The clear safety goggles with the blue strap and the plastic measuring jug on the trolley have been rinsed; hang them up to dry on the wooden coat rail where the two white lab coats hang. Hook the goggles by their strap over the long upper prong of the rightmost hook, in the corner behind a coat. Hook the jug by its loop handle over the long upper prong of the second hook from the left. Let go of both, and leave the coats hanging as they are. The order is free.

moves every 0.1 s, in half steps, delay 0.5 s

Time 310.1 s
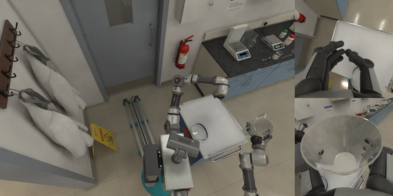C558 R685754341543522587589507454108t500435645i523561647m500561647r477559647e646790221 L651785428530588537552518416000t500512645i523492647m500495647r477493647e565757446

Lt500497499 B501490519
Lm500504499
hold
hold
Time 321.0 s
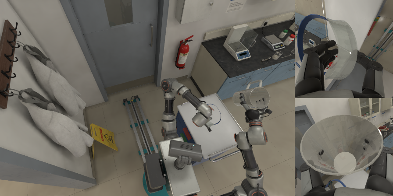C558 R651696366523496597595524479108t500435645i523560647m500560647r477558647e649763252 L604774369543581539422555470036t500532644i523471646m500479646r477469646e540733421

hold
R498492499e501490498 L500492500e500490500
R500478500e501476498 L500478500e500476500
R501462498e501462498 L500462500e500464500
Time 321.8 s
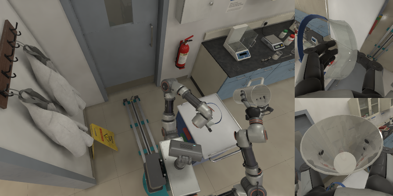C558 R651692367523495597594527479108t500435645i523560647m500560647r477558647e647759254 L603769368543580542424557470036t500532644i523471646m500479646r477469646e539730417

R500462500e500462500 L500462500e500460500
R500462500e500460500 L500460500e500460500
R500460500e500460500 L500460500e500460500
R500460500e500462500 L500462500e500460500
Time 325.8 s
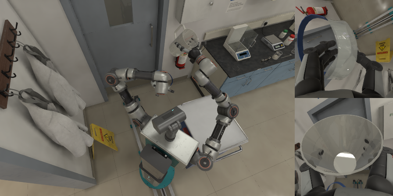C558 R555667457450495587583527549108t500435645i523560647m500560647r477558647e632733366 L519744425503580560465557426036t500532644i523471646m500479646r477469646e443704418

B542533584
B545531585
B549528585
B552526585
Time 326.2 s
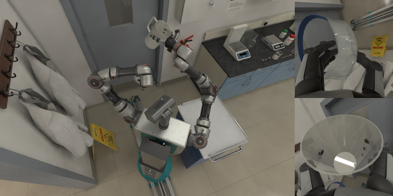C558 R515667479431495572568527568108t500435645i523560647m500560647r477558647e611733409 L488744439488580559484557419036t500532644i523471646m500479646r477469646e416704413

B554523586
B555519587
B555515586
B556511586
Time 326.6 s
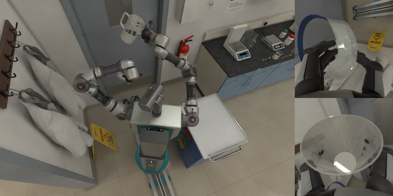C558 R472667496414495551549527583108t500435645i523560647m500560647r477558647e583733452 L456744451473580554506557418036t500532644i523471646m500479646r477469646e392704406

Lt500480495i500512497m500512496r500512498 B556507586
B555504585
B553500584
B551496583
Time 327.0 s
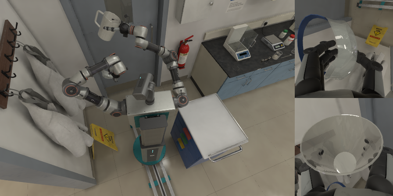C558 R430667506404495527525527593108t500435645i523560647m500560647r477558647e548733492 L427745458460580545527557422036t500532644i523471646m500479646r477469646e377704397

B549494582
B547491581
B543488579
B539487577
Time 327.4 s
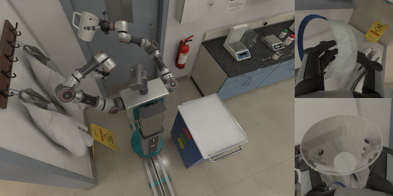C558 R394667506400495501500527596108t500435645i523560647m500560647r477558647e511733523 L404744459450580533546557432036t500532644i523471646m500479646r477470646e370704387

B536486575
B532485574
B529484572
B525484569
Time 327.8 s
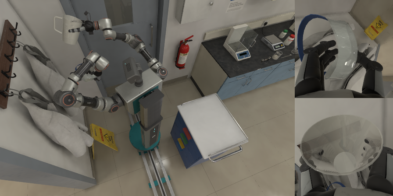C558 R367667498403495476476527593108t500435645i523560647m500560647r477558647e474733544 L388745454443580519562557446036t500532644i523471646m500479646r477470646e373704376

B522485567
B519485564
B516485561
B514487559
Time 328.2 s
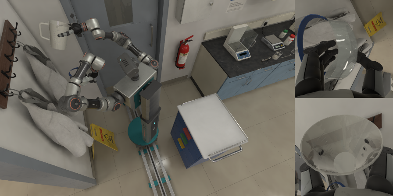C558 R350667484411495454455527585108t500435645i523560647m500560647r477558647e443733554 L380745446440580505573557462036t500532644i523471646m500479646r477470646e383704367

B512489556
B509489553
B507490549
B506492546
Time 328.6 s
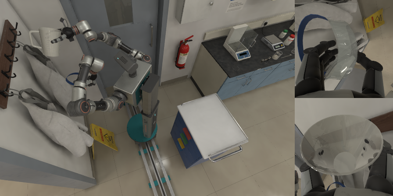C558 R342667467422495437439527574108t500435645i523560647m500560647r477558647e418733554 L379745436440580493579557477036t500532644i523471646m500479646r477470646e398704359

B505493542
B504494539
B503495536
B502496532
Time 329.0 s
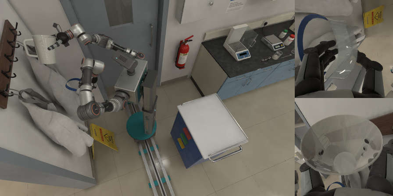C558 R340667450434495425427527563108t500435645i523560647m500560647r477558647e400733549 L382745426442580483582557491036t500532644i523471646m500479646r477470646e414704354

B501497528
B501498524
B501498520
B501498516
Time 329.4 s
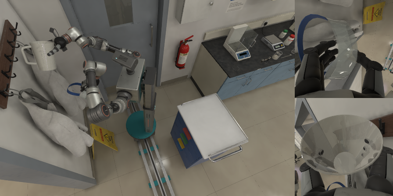C558 R343667436444495417419527553108t500435645i523560647m500560647r477558647e388733541 L387744418445580476582557501036t500532644i523471646m500479646r477470646e428704350

B501499513
B500500509
B500500505
hold
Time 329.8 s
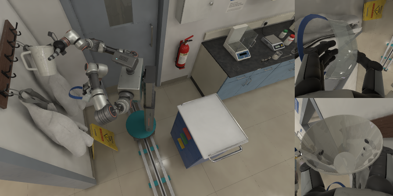C558 R346667426451495413415527546108t500435645i523560647m500560647r477558647e381733535 L392744412447580472582557508036t500532644i523471646m500479646r477470646e438704347

hold
hold
R475498501500502500500
R452496498
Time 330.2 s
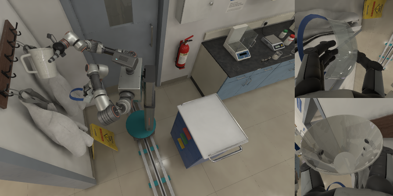C558 R347667422454495411414527543108t500435645i523560647m500560647r477558647e378733531 L393744409448580470581557511036t500532644i523471646m500479646r477470646e443704346

R436496495500504500500
R425498494500506500500
R427504495501506498500
R436510497e504496482
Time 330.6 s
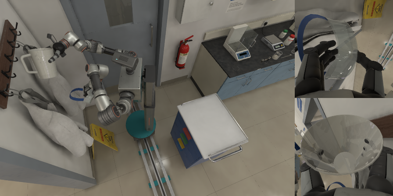C558 R346667422454495411414527543108t500435645i523560647m500560647r477558647e378733531 L393744409448580470581557511036t500532644i523471646m500479646r477470646e443704346

R451524496500504500500
R462534495
R472540493
R479540494
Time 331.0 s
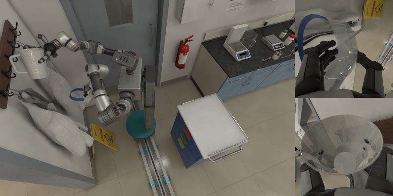C558 R331666420452496413415527546108t500435645i523560647m500560647r477558647e379733526 L393744409448580470581557511036t500532644i523471646m500479646r477470646e443704346

R481538493
R484532492
R487528491
R491524491
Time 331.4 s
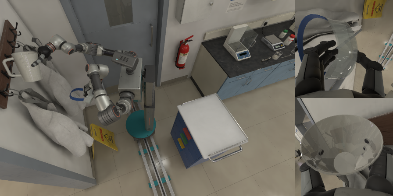C558 R321672419450496414416527548108t500435645i523560647m500560647r477558647e378735523 L393744409448580470581557511036t500532644i523471646m500479646r477470646e443704346

R492518494
R492516494
R492512494
hold
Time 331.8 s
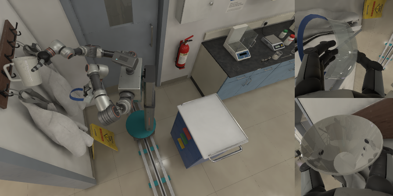C558 R317680417450496414416527548108t500435645i523560647m500560647r477558647e376741523 L393744409448580470581557511036t500532644i523471646m500479646r477470646e443704346

hold
hold
Rt500518502i500493501m500491501r500488501
R499502497t500506501i500498500m500497500r500496500
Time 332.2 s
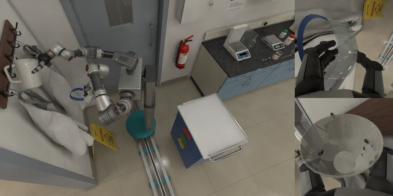C558 R316683417450495414416527547108t500434645i523560647m500560647r477558647e375744523 L394744409448580470581557511036t500532644i523471646m500479646r477470646e443704346

Rt500499500i500501500m500501500r500501500
Rt500499500m500502500
Rt500499500i500502500m500502500r500502500
Rt500498500i500502500m500502500r500503500
Rt500495500i500506500m500506500r500507500
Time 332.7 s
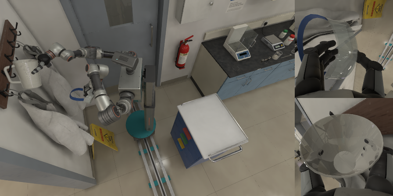C558 R315684416450495414416527547109t500433645i523560647m500560647r477558647e375744522 L394744409448580470581557511036t500532644i523471646m500479646r477470646e443704346

Rt500493501i500508501m500510500r500513500
Rt500494500i500513499m500510500
Rt500497500i500510499
Ri500507499r500502499
hold
